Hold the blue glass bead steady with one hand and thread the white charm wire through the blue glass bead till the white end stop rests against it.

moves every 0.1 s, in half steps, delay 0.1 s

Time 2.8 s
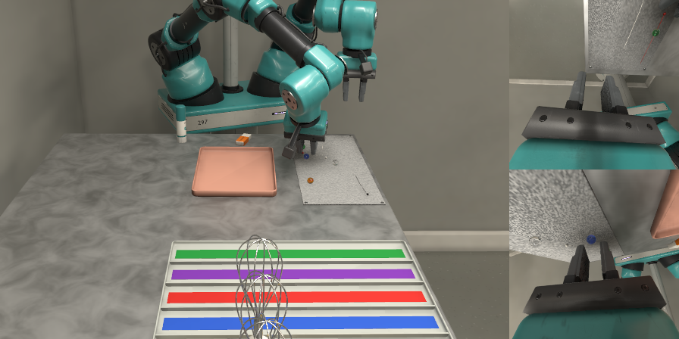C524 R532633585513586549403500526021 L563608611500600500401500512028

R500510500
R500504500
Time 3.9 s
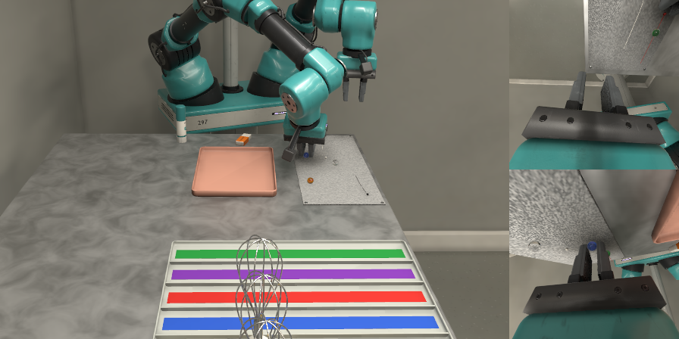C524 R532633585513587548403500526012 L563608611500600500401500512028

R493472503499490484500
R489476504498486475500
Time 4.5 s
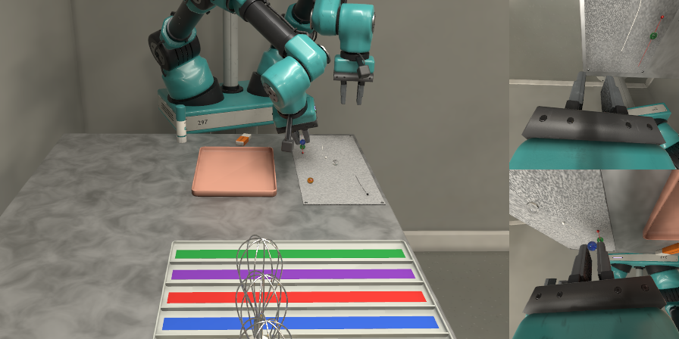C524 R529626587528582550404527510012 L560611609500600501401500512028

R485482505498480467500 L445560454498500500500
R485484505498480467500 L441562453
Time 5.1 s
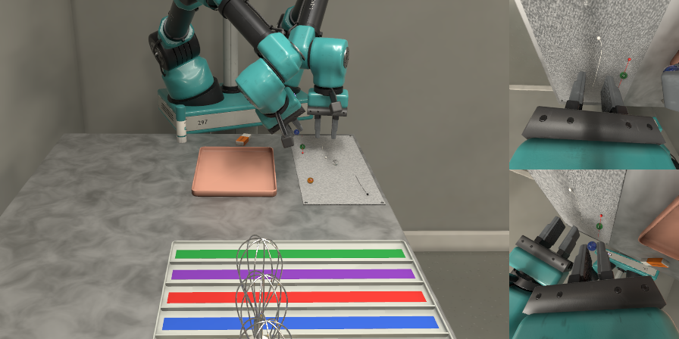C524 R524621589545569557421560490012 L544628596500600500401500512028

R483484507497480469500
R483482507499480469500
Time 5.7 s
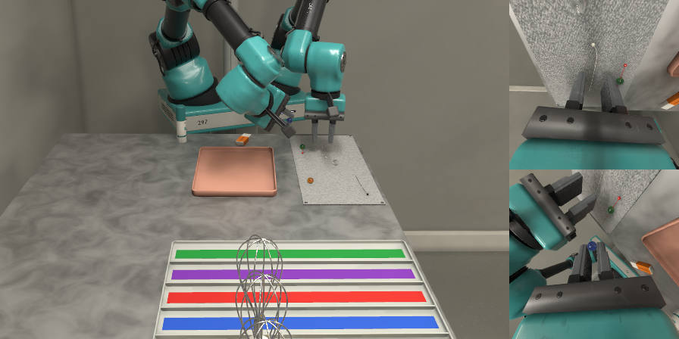C524 R518615592554552566451583475012 L543630595500600500401500512028

R489490502499490482500
R495494503500494490500
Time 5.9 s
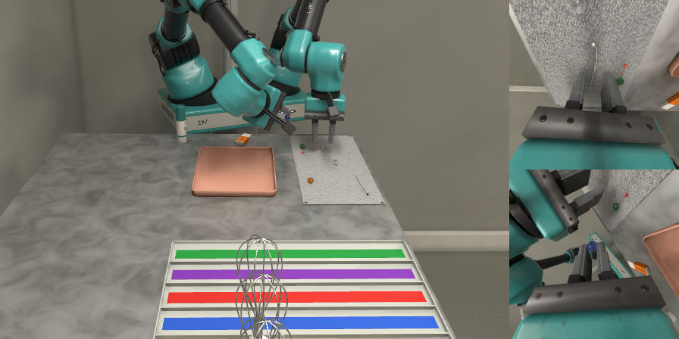C524 R517614592555547569460587472012 L543630595500600500401500512028

R498498502
hold
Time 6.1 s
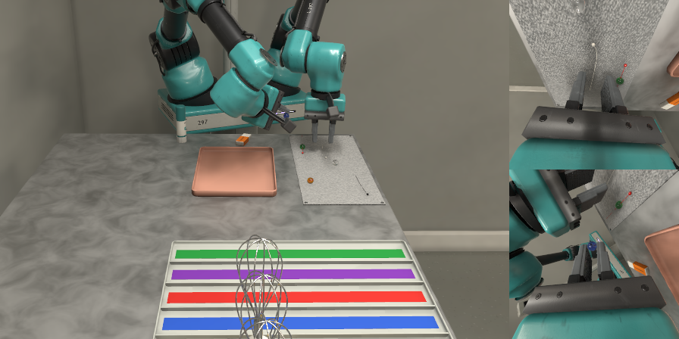C524 R517613592555546570463588471012 L543630595500600500401500512028

hold
L500512502500500500488
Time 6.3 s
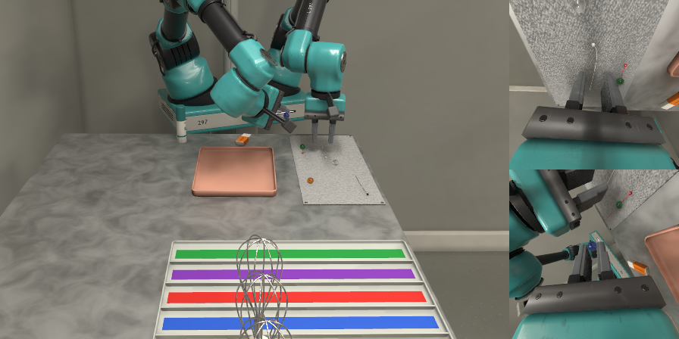C524 R517613592555546570463588471012 L543630595500600500401500512028

L499526504
L502528502
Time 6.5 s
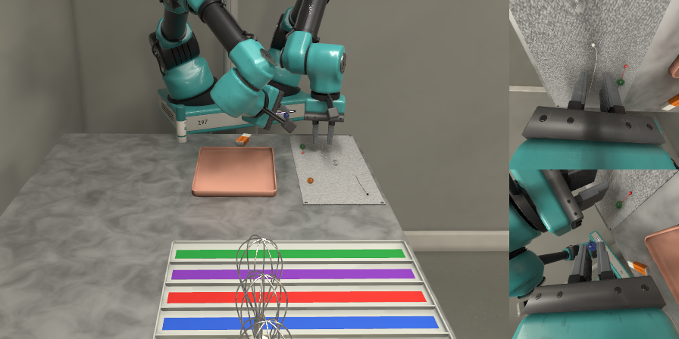C524 R517613592555546570463588471012 L543631595500600500401500512019

L502522502
L500516500
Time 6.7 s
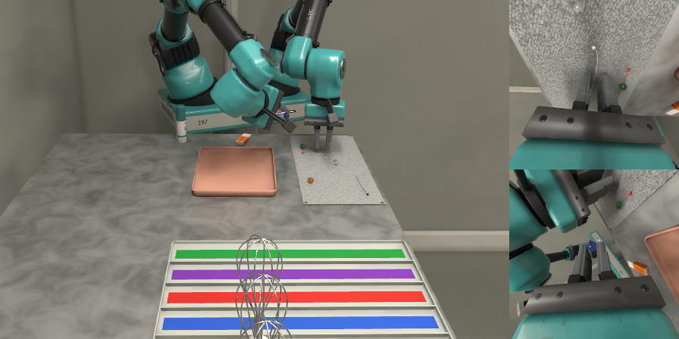C524 R517613592555546570463588471012 L543634595500600500401500512016

L498512500
L500508500
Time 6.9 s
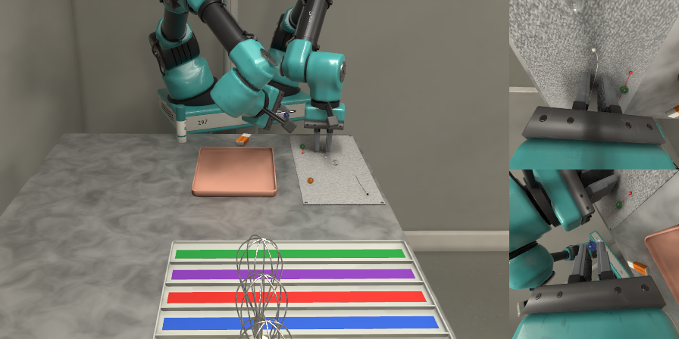C524 R517613592555546570463588471012 L543636595500600500401500512016

L500504500
L500502500
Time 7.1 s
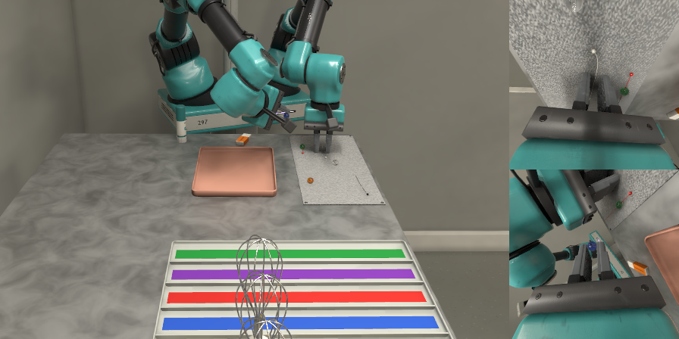C524 R517613592555546570463588471012 L543637596500600500401500512016

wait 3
L500502500
hold
hold
L500502500500500500484
hold
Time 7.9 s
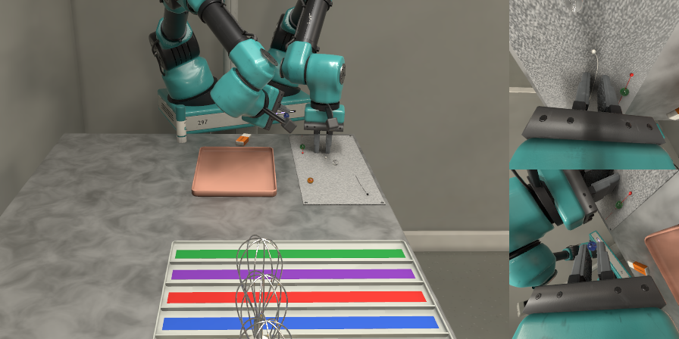C524 R517613592555546570463588471012 L543637595500600500401500512016

hold
hold
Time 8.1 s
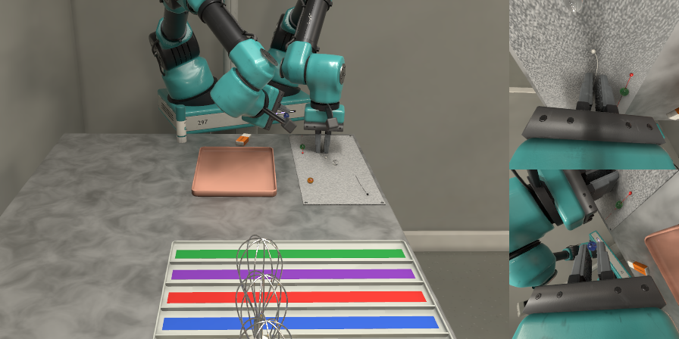C524 R517613592555546570463588471012 L543637596500600500401500512005

L500496500
L500486500
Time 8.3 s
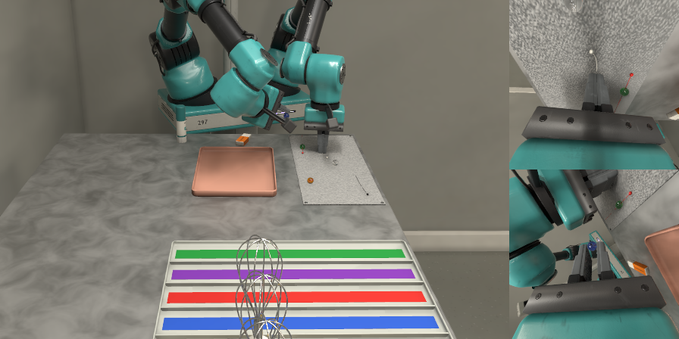C524 R517613592555546570463588471012 L543637595500600500401500512000

L498472498500500502500
L497460495499498506500
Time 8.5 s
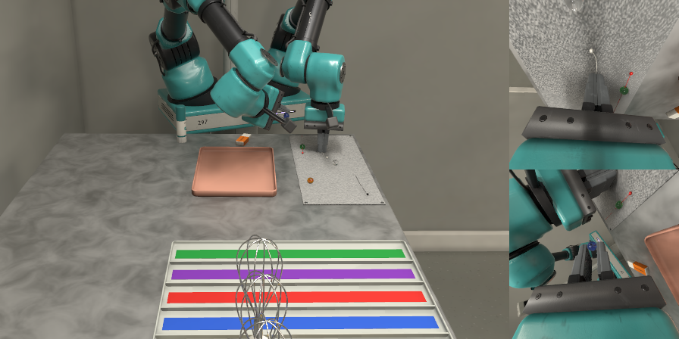C524 R517613592555546570463588471012 L543636596500600500401500512000

L493458491498496512500
L489466484496492522500
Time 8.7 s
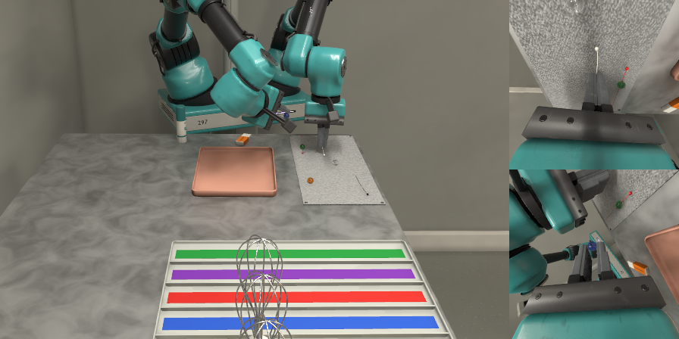C524 R517613592555546570463588471012 L543631595498600499401498512000

L485476479495490528500
L484480475493488531500
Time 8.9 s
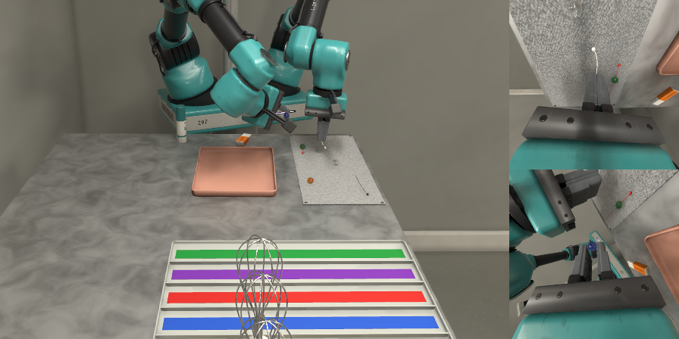C524 R517613592555546570463588471012 L541627594491600498401491509000

L482482475492486533500
L482482475492486535500
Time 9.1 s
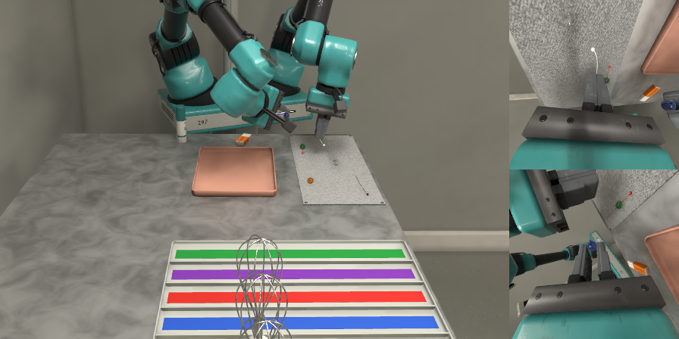C524 R517613592555546570463588471012 L540625591479598495402480505000

L482482475492488535500
L482482475492488533500
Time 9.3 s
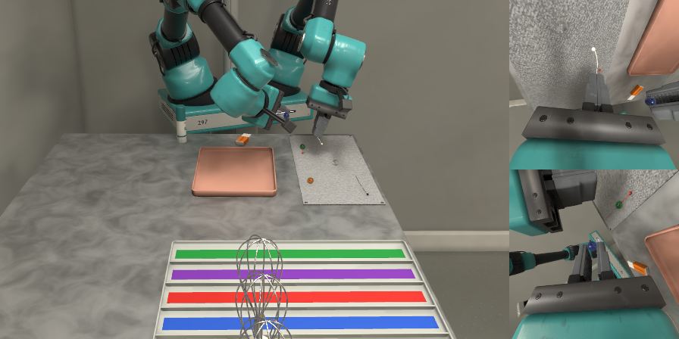C524 R517613592555546570463588471012 L538623588467594490406467501000

L482480473494486533500
L484480473494486533500
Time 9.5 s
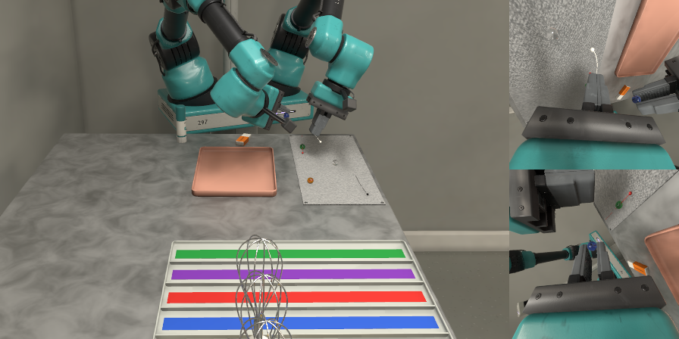C524 R517613592555546570463588471012 L535621585456589486411455498000

L484480473492486533500
L482480475492486535500
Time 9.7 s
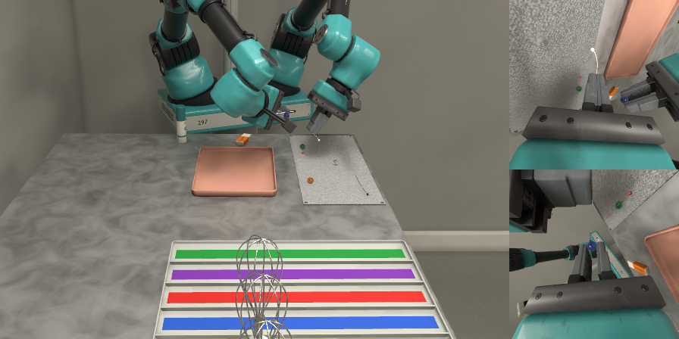C524 R517613592555546570463588471012 L534619582446582481417445494000

L484480475492488535500
L484480473492488535500
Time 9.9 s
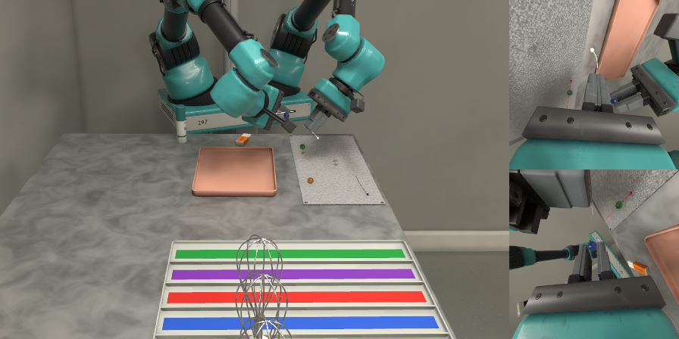C524 R517613592555546570463588471012 L532617579437574476425434492000

L484480473492486533500
L484478475492486533500
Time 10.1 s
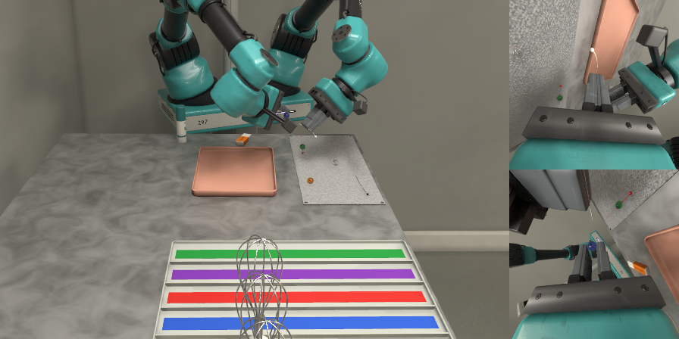C524 R517613592555546570463588471012 L530614577430565471435425491000

L485482483495490530500
L489488494496492522500
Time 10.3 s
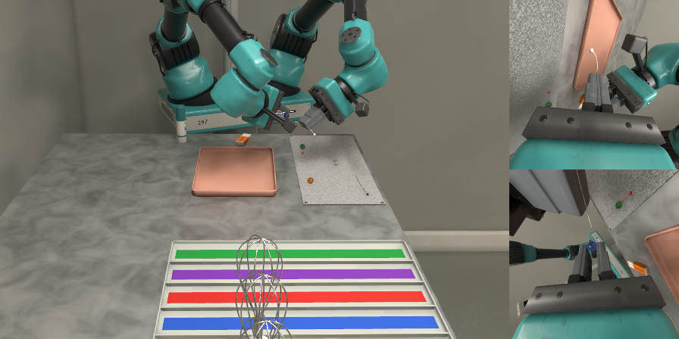C524 R517613592555546570463588471012 L528612574424555465445417490000

L489494504498494514500
L492498511
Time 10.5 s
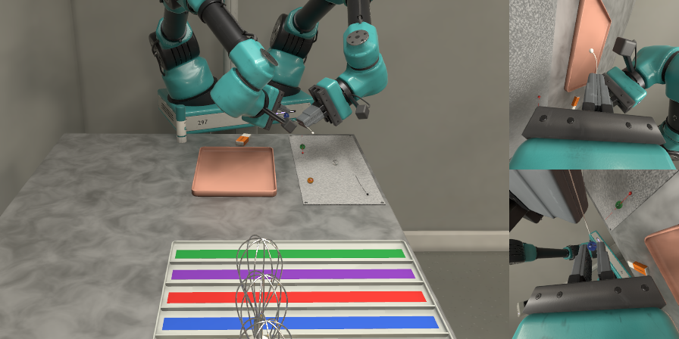C524 R517613592555546570463588471012 L527610573421548462453413489000

L494502511500500502500
hold
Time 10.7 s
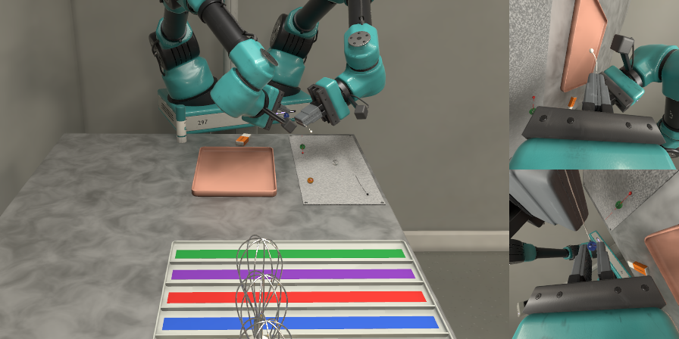C524 R517613592555546570463588471012 L526610574420545461455411489000

hold
hold
